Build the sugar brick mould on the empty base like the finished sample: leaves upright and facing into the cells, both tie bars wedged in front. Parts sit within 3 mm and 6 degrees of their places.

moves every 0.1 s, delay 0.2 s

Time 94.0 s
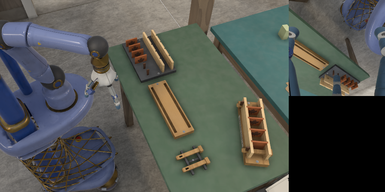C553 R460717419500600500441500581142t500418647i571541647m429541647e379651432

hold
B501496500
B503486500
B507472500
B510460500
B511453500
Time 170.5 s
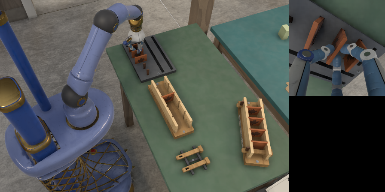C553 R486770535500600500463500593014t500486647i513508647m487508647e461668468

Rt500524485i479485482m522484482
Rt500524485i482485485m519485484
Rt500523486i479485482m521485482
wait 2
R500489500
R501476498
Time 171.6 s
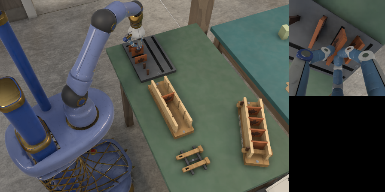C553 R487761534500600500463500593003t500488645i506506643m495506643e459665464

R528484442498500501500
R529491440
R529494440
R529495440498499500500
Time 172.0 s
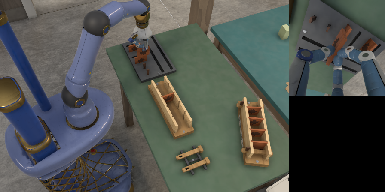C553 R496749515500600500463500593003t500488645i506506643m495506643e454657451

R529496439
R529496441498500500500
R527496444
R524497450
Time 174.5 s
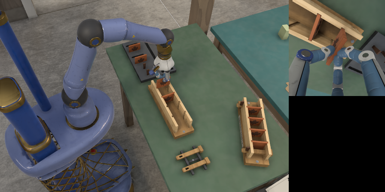C553 R520751466501600498464502593003t500488645i506506643m495506643e453653435

hold
R500504500
R500508500
R500513500
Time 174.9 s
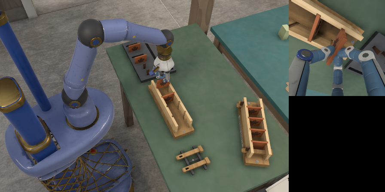C553 R520752466501600498464502593003t500488645i506506643m495506643e453653435

R500516500
R500518500
R500518500
R500516500
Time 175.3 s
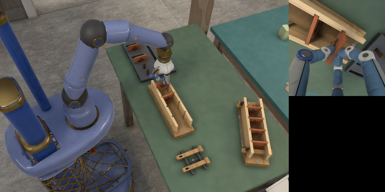C553 R520757466501600498464502593003t500488645i506506643m495506643e455654435

R500513500
R500509500
R500505500
R500502500
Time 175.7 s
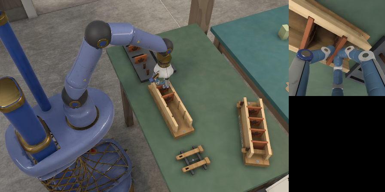C553 R520764466501600498464502593003t500488645i506506643m495506643e459656436

Rt500517490i484488487m516488487
Rt500506497i494496496m506496496
Rt500499500i501500500m499500500
Rt500499500i501501500m499501500
Rt500498500i501501500m499501500
hold
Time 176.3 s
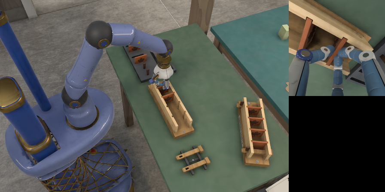C553 R520765466501600498464502593006t500486646i507507643m494507643e459656436

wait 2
R499490500t500499500i501500500m498500500
R498481504t500494500i508503501m491503501
R491479519t500493500i510503502m490504502
R482485535t500494501i510503503m490504503
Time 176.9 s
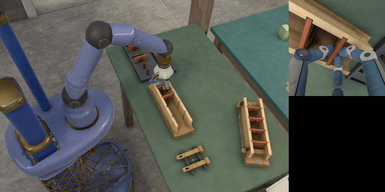C553 R520764466501600499464502593009t500484646i508508643m493508643e459656436

R476493547i507502502
R473500553501500501500m496501502
R472504556i502501501
R472505556m498500500
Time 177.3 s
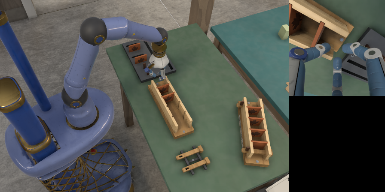C553 R513757479502600498464502593027t500477647i518511646m482512646e454654439

R472504556
R473504555
R474504551
R477505545502500501500
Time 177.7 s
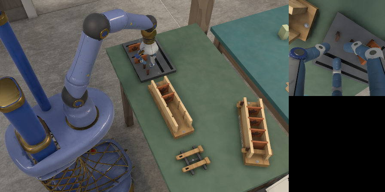C553 R501759503501600499464502593031t500477647i520512647m480512647e456657448

R484508532
R491510519
R496506508
R499502502
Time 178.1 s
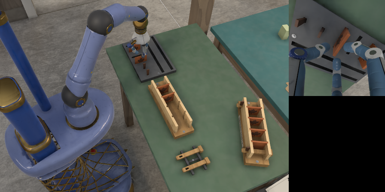C553 R492762521500600500464500593031t500477647i520512647m480512646e458661458

hold
hold
hold
R500506500
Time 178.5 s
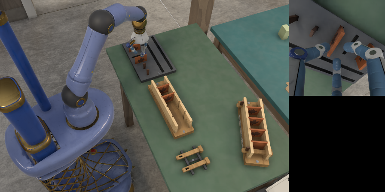C553 R491763524500600500464500593031t500477647i520512647m480512646e458662460

R500513500
R500515500
R500513499
R499508499
